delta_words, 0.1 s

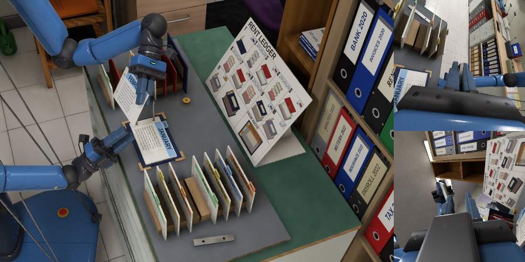R -154 1148 979, 76 -57 31, 56 82 13, 28. L -103 1031 1006, -11 54 -83, -81 -53 -24, 9. Base. Camera 1309, 4 75 66, 100 -5 0

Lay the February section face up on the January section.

R left 19 up 23 away 8 tipaway 2 ccw 2 tipright 9 L right 6 up 1 near 39 tipnear 3 tipleft 7 close 9 B500500500
